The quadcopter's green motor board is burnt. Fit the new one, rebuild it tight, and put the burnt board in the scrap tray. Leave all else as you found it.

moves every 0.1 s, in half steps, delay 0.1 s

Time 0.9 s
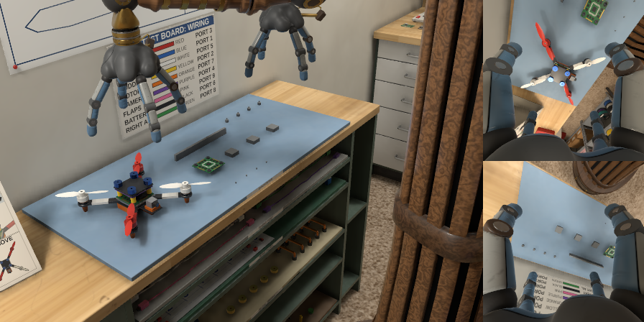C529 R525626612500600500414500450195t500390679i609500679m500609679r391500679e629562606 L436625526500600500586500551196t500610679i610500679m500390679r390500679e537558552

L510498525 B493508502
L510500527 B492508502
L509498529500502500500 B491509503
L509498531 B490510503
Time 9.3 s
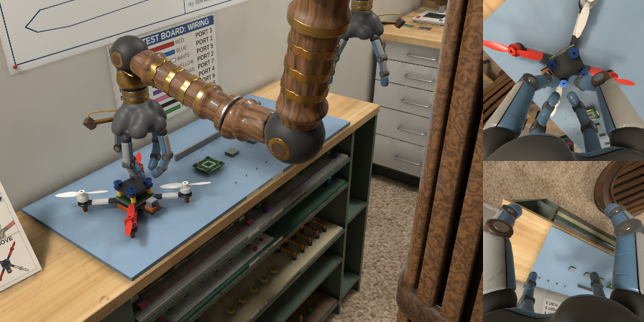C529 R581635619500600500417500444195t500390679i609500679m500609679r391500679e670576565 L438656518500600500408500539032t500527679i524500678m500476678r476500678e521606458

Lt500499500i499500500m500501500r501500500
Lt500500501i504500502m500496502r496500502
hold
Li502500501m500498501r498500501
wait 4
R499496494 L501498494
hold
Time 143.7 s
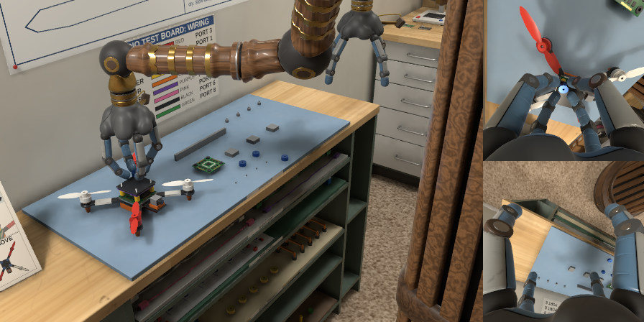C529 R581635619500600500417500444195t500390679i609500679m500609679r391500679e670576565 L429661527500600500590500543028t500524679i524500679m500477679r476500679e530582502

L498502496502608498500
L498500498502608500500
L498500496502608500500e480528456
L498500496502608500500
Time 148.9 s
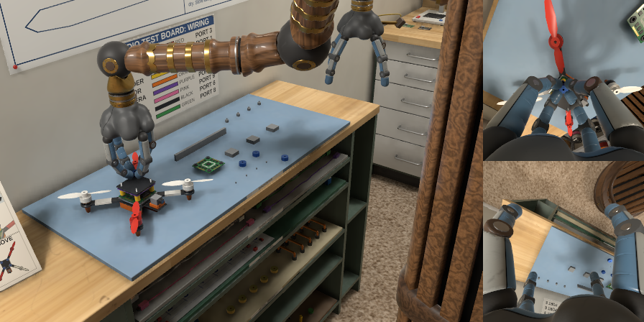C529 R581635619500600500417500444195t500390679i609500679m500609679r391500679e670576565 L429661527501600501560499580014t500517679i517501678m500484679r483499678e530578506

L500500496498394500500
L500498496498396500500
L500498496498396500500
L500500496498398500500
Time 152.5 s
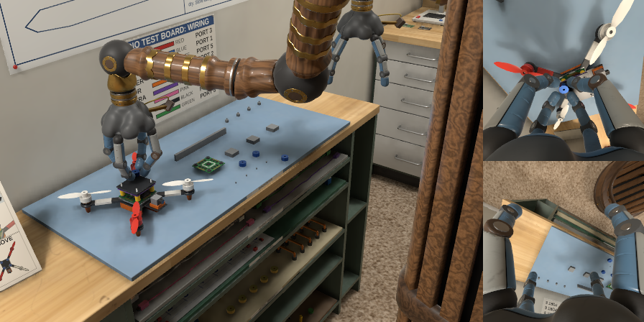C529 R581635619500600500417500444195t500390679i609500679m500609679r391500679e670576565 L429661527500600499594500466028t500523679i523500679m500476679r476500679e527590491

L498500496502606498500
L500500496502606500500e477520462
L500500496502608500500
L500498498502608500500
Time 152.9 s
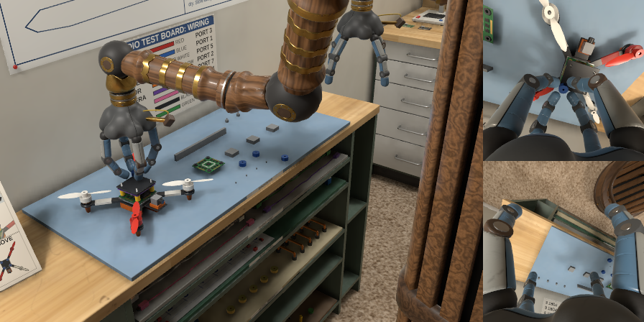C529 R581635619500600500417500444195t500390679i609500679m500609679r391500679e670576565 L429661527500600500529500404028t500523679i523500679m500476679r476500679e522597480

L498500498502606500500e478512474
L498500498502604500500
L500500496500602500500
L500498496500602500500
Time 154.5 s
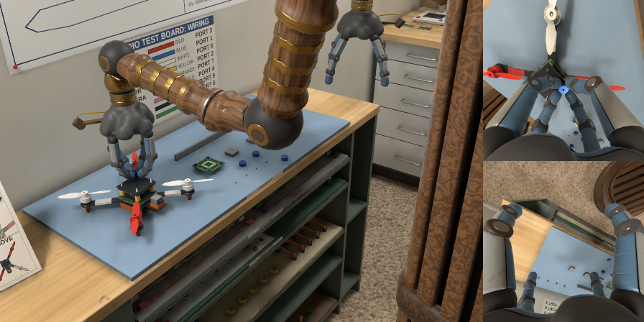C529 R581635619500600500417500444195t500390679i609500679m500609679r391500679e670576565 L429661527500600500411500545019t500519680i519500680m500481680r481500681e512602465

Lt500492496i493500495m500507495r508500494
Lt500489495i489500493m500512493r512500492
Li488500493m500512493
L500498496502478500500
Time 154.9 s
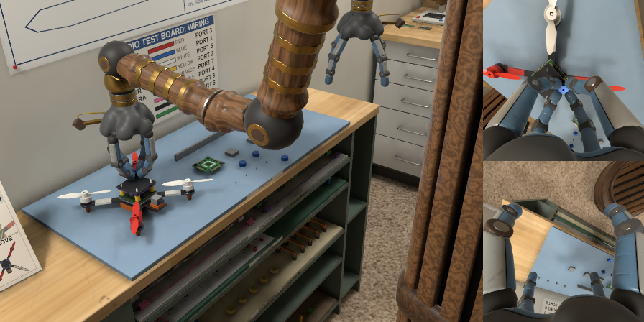C529 R581635619500600500417500444195t500390679i609500679m500609679r391500679e670576565 L429661527500600500411500545016t500517679i518500678m500482679r482499679e512602465

L500498496500438500500
L500498498500410500500r512502493
L500498498500402500500e510492525
L500498498500400500500
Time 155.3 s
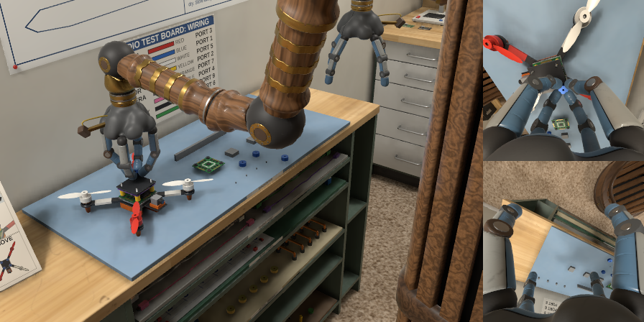C529 R581635619500600500417500444195t500390679i609500679m500609679r391500679e670576565 L429661527500600500401500487015t500517679i518501678m502482679r483498678e514602467

L500498498500400498500i489498495m497512494
L500498496500402498500
L500498498498400500500i489497495m496512494r511503495e511488531
L500498498498398500500
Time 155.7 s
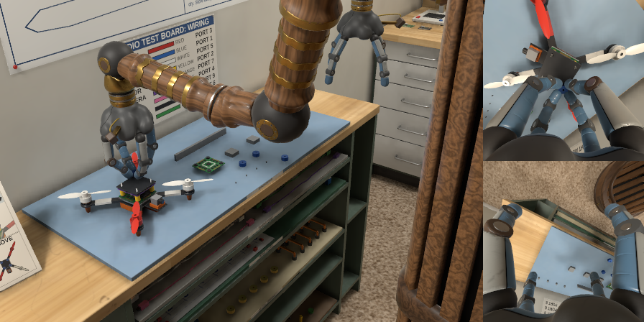C529 R581635619500600500417500444195t500390679i609500679m500609679r391500679e670576565 L429661527500600500437500422015t500517679i518501678m501482679r483499678e517600471

L500498498500396500500
L500498498500396500500e515486536
L500498498500396500500
L500498498500396500500
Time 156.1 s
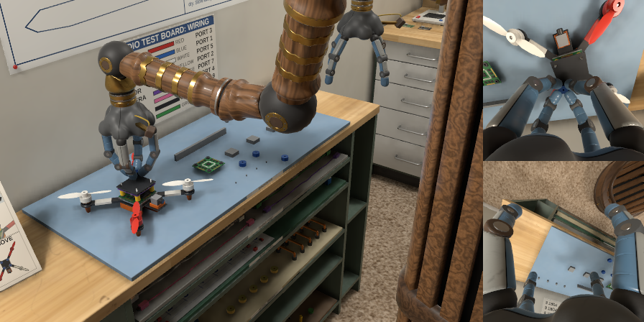C529 R581635619500600500417500444195t500390679i609500679m500609679r391500679e670576565 L429661527500600501501501400015t500517679i517500678m500482679r483499679e520599476

L500498496500396498500e514478545
L500498498500394498500
L500498498498392500500i489497494r511503494
L500498498498392500500e515468552
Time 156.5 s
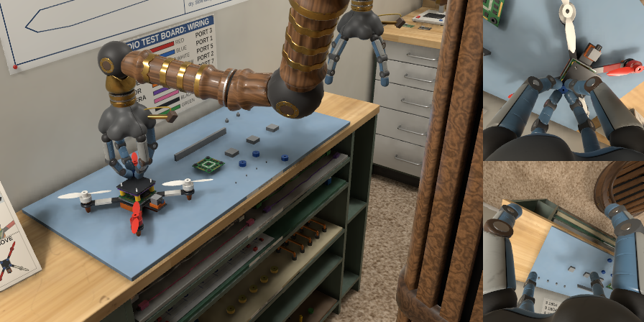C529 R581635619500600500417500444195t500390679i609500679m500609679r391500679e670576565 L429661527500600501580500440015t500517679i517500678m500482679r483499679e525594486

L498498496498392500500
L498498496500392500500
L500498496500390500500e511458557
L500498496498390500500
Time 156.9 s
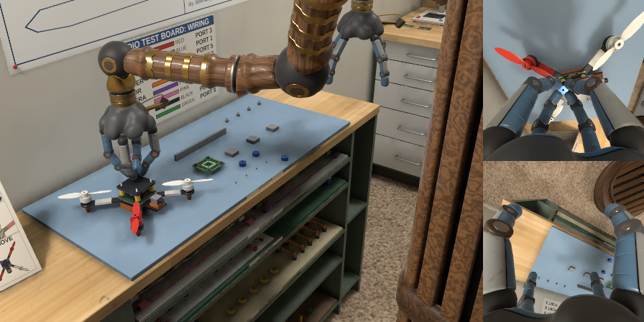C529 R581635619500600500417500444195t500390679i609500679m500609679r391500679e670576565 L429661527500600501598500518015t500517679i517500678m500482679r483500679e529586497

L500498498498392500500
L500498496498392500500
L500498496500392500500e499450552
L500498496500392500500
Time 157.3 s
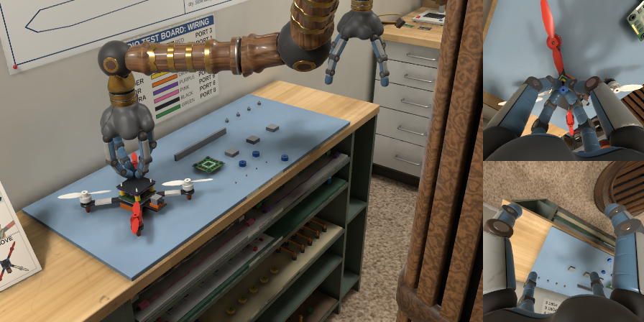C529 R581635619500600500417500444195t500390679i609500679m500609679r391500679e670576565 L429661527500600501562499579015t500517679i517500678m500482679r483500679e530579505

L500498496498392500500
L500498496498394500500
L500498496498396500500
L498498496498398500500
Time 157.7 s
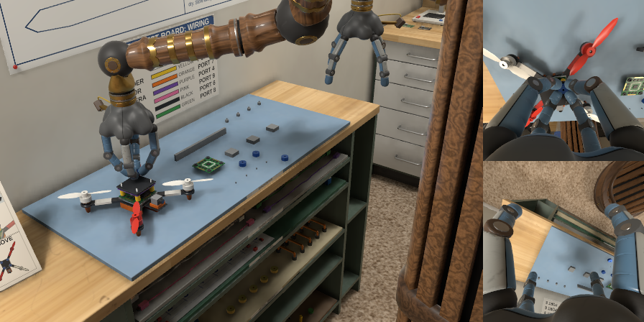C529 R581635619500600500417500444195t500390679i609500679m500609679r391500679e670576565 L429661527501600501485499599015t500517679i517500678m500483679r483500679e530568515

L498498496500398500500e485450535
L500498496500396500500
L500498498498396500500
L500498498498396500500
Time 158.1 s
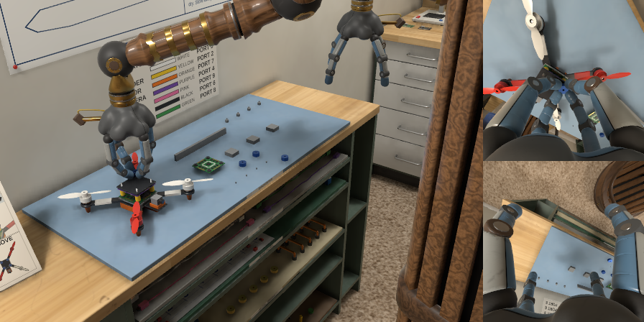C529 R581635619500600500417500444195t500390679i609500679m500609679r391500679e670576565 L429661527500600501419500559015t500517679i517499678m499482679r483500679e527557523

L500498498500410500500t500492496i489500494m499512493r511500494
L500494498500450500500
L500488496
L498482498
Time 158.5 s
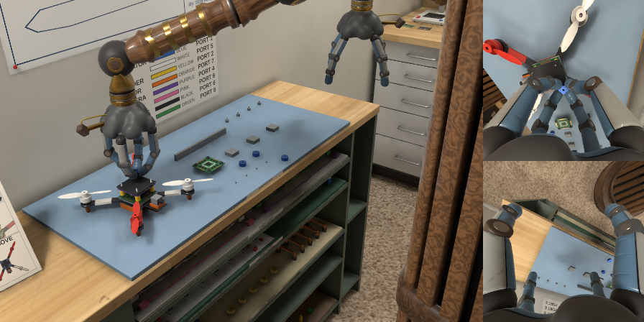C529 R581635619500600500417500444195t500390679i609500679m500609679r391500679e670576565 L429660527500600501401500511015t500517679i517500678m499483678r483500679e525550527

L498480498500500500500
L500484498
L500490496
hold
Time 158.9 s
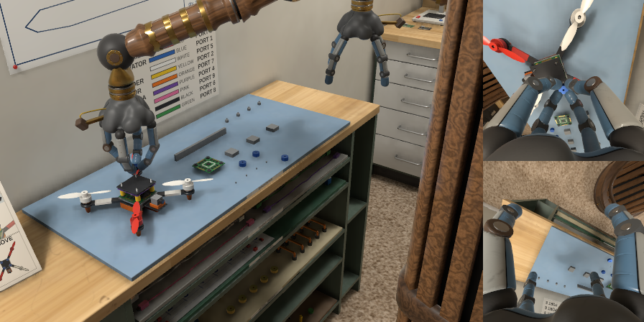C529 R581635619500600500417500444195t500390679i609500679m500609679r391500679e670576565 L429657527500600501401500510015t500517679i517500678m499483678r483500679e526548528

hold
hold
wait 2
L502492498500508500500
L506488501500518500500
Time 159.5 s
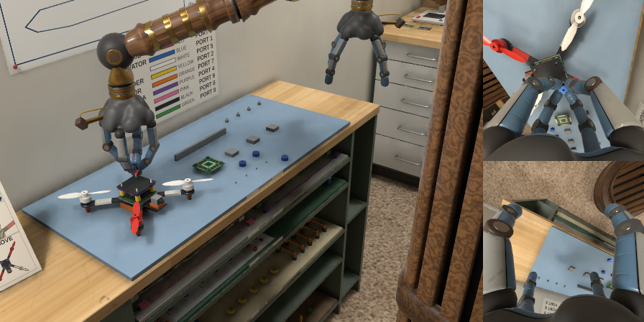C529 R581635619500600500417500444195t500390679i609500679m500609679r391500679e670576565 L429656527500600500401500513015t500517679i517500678m499483678r483500679e526548528

L521492510500532500500i489500494m500511494
L538498522500548500500e535510495
L555502533500566500500e553516491
L569506541500582500500e566526482
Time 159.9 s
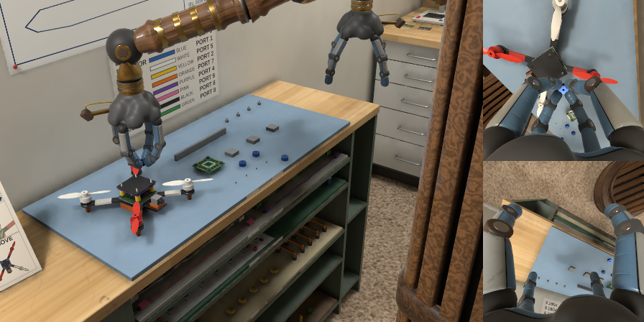C529 R581635619500600500417500444195t500390679i609500679m500609679r391500679e670576565 L435655531500600500408500540015t500517679i517500678m500483678r483500679e532549527

L580510548500596500500
L588512550500602500500
L592514553502604500500
L591516555502606498500
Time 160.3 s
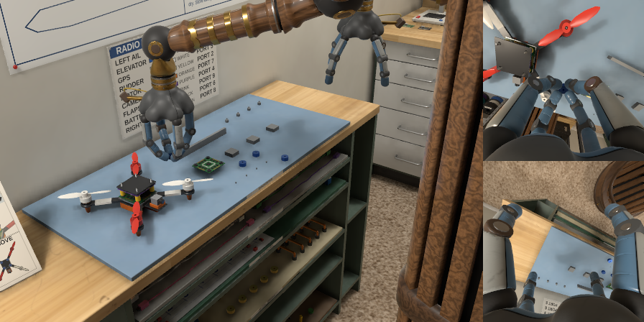C529 R581635619500600500417500444195t500390679i609500679m500609679r391500679e670576565 L453657542500600500459500591015t500517679i517500678m500483678r483500679e549557521

L591516555500606498500
L589516555500606498500
L590516553502604498500e542534456
L592516553502604498500e536532457
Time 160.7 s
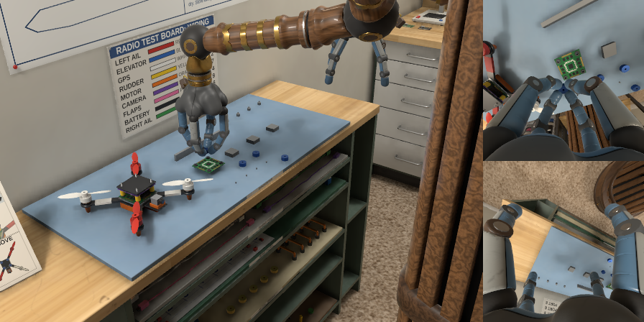C529 R581635619500600500417500444195t500390679i609500679m500609679r391500679e670576565 L473661554500600499538501593015t500517679i517500678m500483678r483500679e563566511

L591516555502604498500e528534456
L591516555502604498500e518532459
L589516555502600498500e511526465
L587516554502590500500e506520474
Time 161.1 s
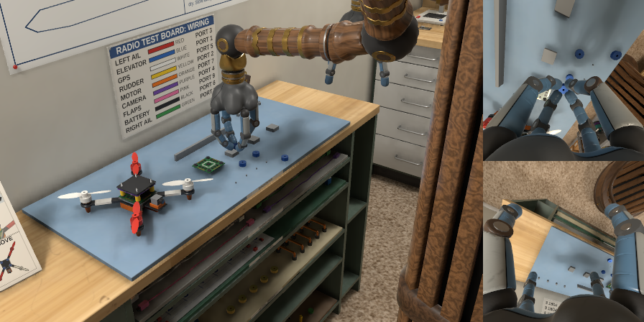C529 R581635619500600500417500444195t500390679i609500679m500609679r391500679e670576565 L496665568500600500596500529015t500517679i517500678m500483678r483500679e571575498

L586514550502574500500m498511495r511500494e505512484
L584514548502558498500
L567522540502540498500
L550530529502524498500
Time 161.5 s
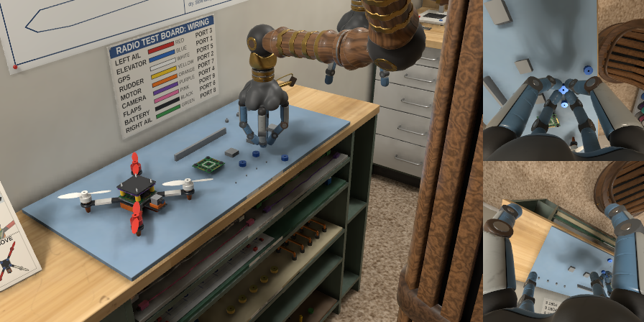C529 R581635619500600500417500444195t500390679i609500679m500609679r391500679e670576565 L512669578500600500599500486015t500517679i517500678m500482679r483500679e573577495

L527534515502510498500
L508532503t500494497i492500495m499509495r509500495
L498522498t500498499i497500499m500503499r503500499
L498512498t500501500i501500500m500499500r499500500
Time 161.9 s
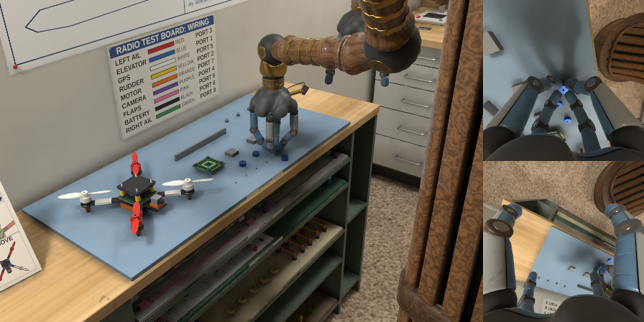C529 R581635619500600500417500444195t500390679i609500679m500609679r391500679e670576565 L517676581500600500598500479016t500517679i518500678m500482679r482499679e570578495

L500504496500500500500t500501500i501500500m500499500r499500500
Lt500502500i502500500m500498500r498500500
Lt500502500i502500500m500498500r498500500
Lt500506500i506500500m500494500r494500500
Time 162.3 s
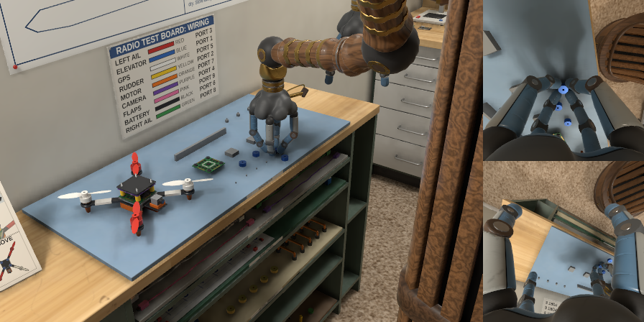C529 R581635619500600500417500444195t500390679i609500679m500609679r391500679e670576565 L517677581500600500598500479020t500520680i520500679m500480679r480499679e570578495

hold
Li504500500
Lt500502499
hold
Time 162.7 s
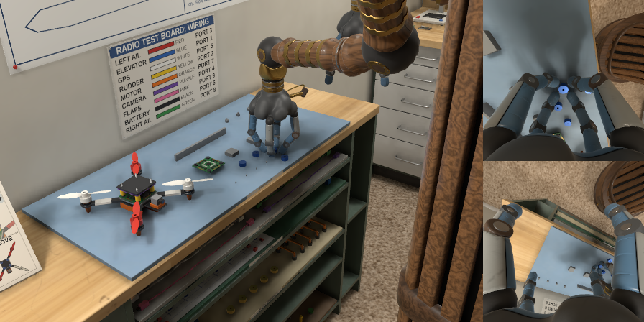C529 R581635619500600500417500444195t500390679i609500679m500609679r391500679e670576565 L517677581500600500598500479031t500525679i525500679m500475679r475499679e570578495

L500494498
L500486498t500504500i504500500m500496500r495501500
L500476498t500510500i510500500m500490499r490501499
L497466494t500514501i515500501m500485500r485500500
L489456489500502500500t500517500i518500500m500482500r482500500e512490505
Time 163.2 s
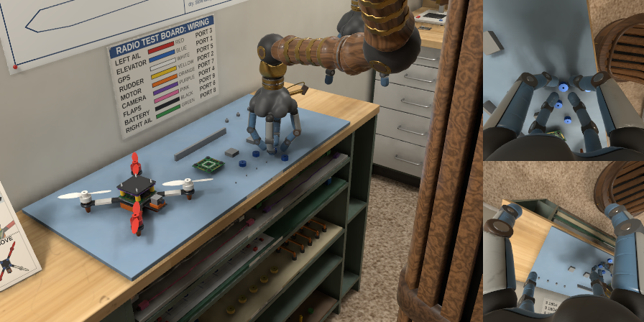C529 R581635619500600500417500444195t500390679i609500679m500609679r391500679e670576565 L517674581500600500598500479043t500532679i531500678m500469679r469500678e572578495

L474456477t500516500i518500500m500482500r482500500e508494505
L451470463500504500500r488500500e494506497
L433484448500506500500e481516492
L421486440500508500500e475518492
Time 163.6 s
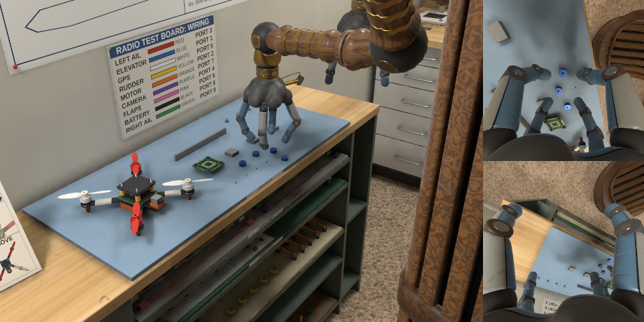C529 R581635619500600500417500444195t500390679i609500679m500609679r391500679e670576565 L510666576500600501597500476080t500550679i549500679m500450679r451500679e572579493

L417486438500510500500e471520493
L416486436498510500500
L418486436498510500500
L418486436500510500500
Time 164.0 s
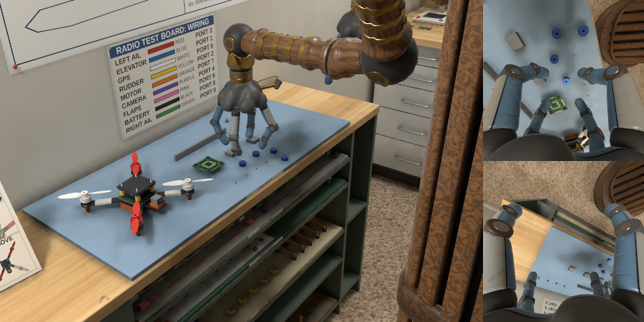C529 R581635619500600500417500444195t500390679i609500679m500609679r391500679e670576565 L494663564500600501595500470082t500550679i551500679m500449679r450500679e568583491

L418486436500510500500
L418484436500510500500e458514500
L418484436500510500500e455512504
L418486436500510500500e452514502
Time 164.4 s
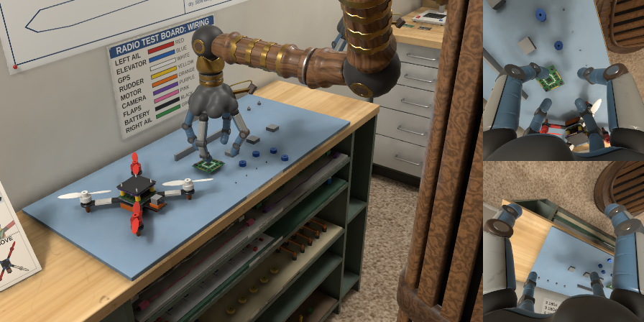C529 R581635619500600500417500444195t500390679i609500679m500609679r391500679e670576565 L476660551500600501593500462082t500550679i551500679m500449679r450500679e560587488

L418486436498512500500e448514499
L417486438500512502500e446512501
L417488438500510502500
L418492436500510500500
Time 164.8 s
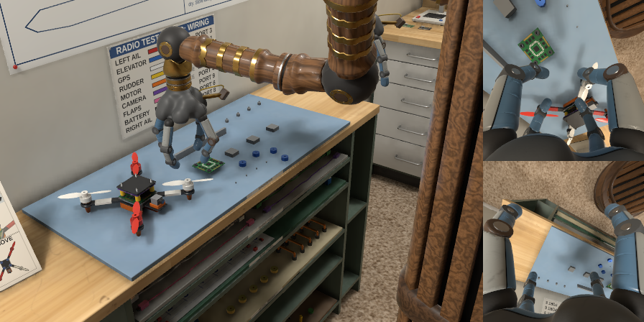C529 R581635619500600500417500444195t500390679i609500679m500609679r391500679e670576565 L455657537500600500588500453082t500550679i551500679m500449679r450500679e546591488

L420494436500510500500
L425496441500508500500
L434498450500506502500e453498506
L448500459500504502500
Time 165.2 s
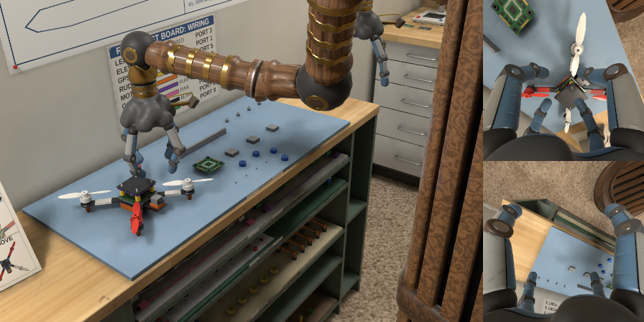C529 R581635619500600500417500444195t500390679i609500679m500609679r391500679e670576565 L438656524501600500585499447082t500550679i551500679m500449679r450500679e534593488

L463498470502504502500
L476498480
L487498487
hold
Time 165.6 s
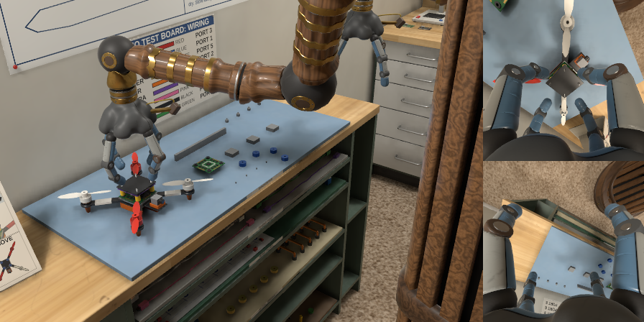C529 R581635619500600500417500444195t500390679i609500679m500609679r391500679e670576565 L431656519500600501584500445082t500550679i551500679m500449679r450500679e530593487

L498500496500500500500
hold
hold
hold
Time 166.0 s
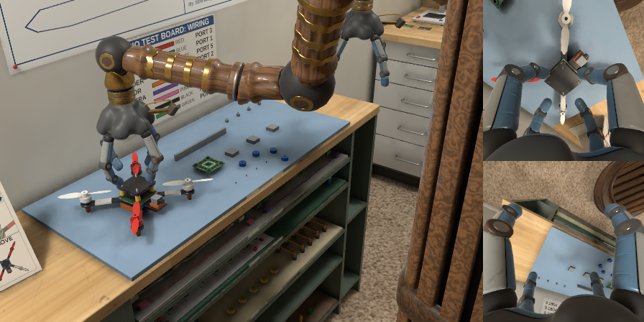C529 R581635619500600500417500444195t500390679i609500679m500609679r391500679e670576565 L430656518500600500584500445082t500550679i551500679m500449679r450500679e530593487

L500508498
L500518498
L500528496
L500532496
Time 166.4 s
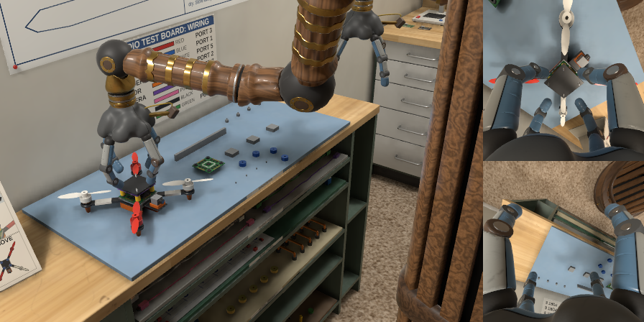C529 R581635619500600500417500444195t500390679i609500679m500609679r391500679e670576565 L431660518500600500584500445082t500550679i551500679m500449679r450500679e529593486

L500530496
L500522498500498500500
L500512498
L500502498
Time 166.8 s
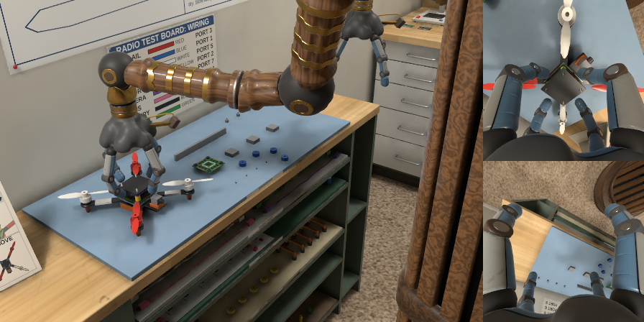C529 R581635619500600500417500444195t500390679i609500679m500609679r391500679e670576565 L431665518501600500584500446082t500550679i551500679m500449679r450500679e529594485

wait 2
Lt500497500i497500500m500502500r502500500
Lt500492500i492500500m500508500r508500500
Lt500488500i488500500m500511500r512500500
Lt500490500i489500500m500512500r511500500
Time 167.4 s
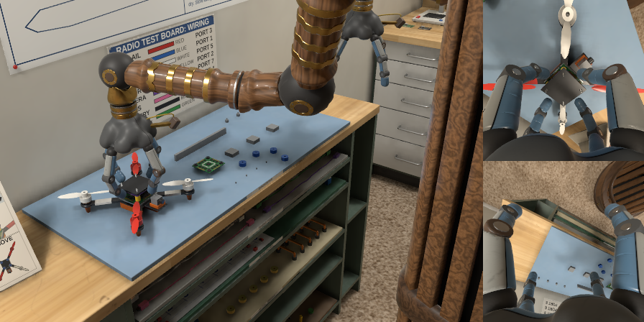C529 R581635619500600500417500444195t500390679i609500679m500609679r391500679e670576565 L431665518500600500584500446077t500547679i548500679m500451679r452500679e529594485

Lt500495500i495500500m500505500r505500500
Lt500498499i497500499m500502499r503500499
Lt500496497i495500497m500505497r506500497
Lt500496498
Li495500498
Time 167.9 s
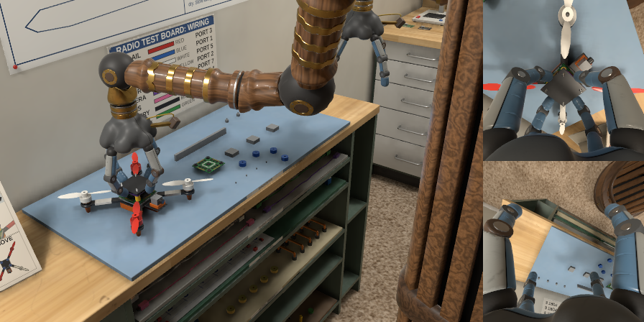C529 R581635619500600500417500444195t500390679i609500679m500609679r391500679e670576565 L431665518500600500584500446064t500541679i542500679m500458678r458500679e529594485

hold
hold
L500496496
L500492498
L500488498
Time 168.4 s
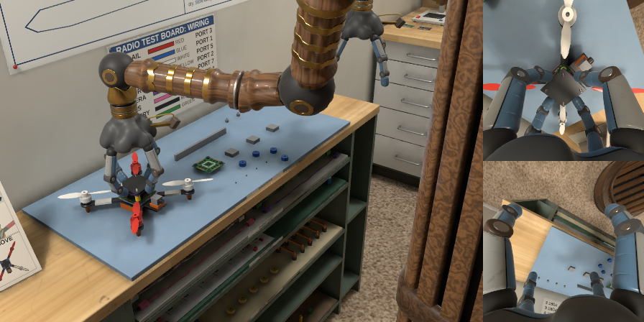C529 R581635619500600500417500444195t500390679i609500679m500609679r391500679e670576565 L431664518500600500584500446064t500541679i542500679m500457678r458500679e529594485

L498482496
L498480496
L500480498e499492514
L500486498e499492514
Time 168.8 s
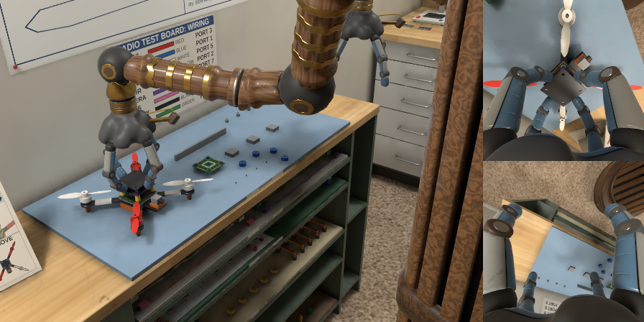C529 R581635619500600500417500444195t500390679i609500679m500609679r391500679e670576565 L430661518500600500584500446064t500541679i542500679m500457678r458500679e530594486

L500490498
hold
hold
hold
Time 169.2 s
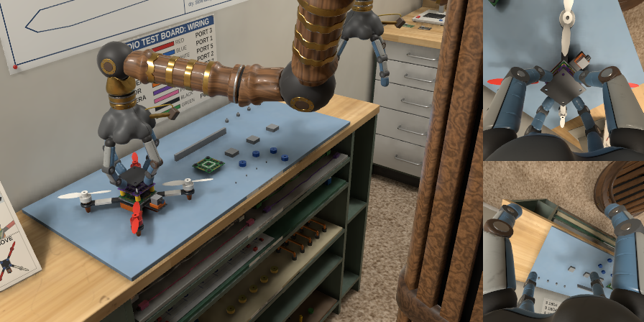C529 R581635619500600500417500444195t500390679i609500679m500609679r391500679e670576565 L431659518500600500584500446064t500541679i542500679m500457678r458500679e530593487

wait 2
L500494496
L500488498
L508482505500502500500
L517478516
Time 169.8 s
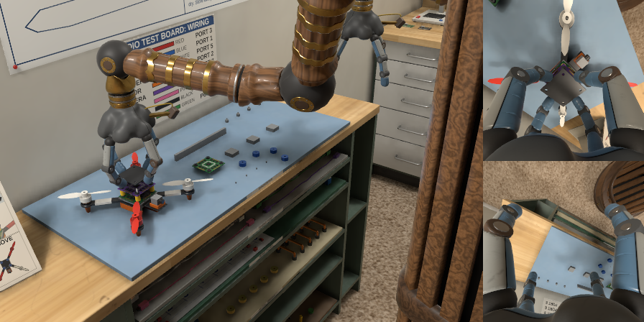C529 R581635619500600500417500444195t500390679i609500679m500609679r391500679e670576565 L431658518500600500584500446064t500541679i542500679m500457678r458500679e530593487

L533486535500502500500
L547496553500502500500
L558504566500502500500e535488515
L564506572500502500500e536484519
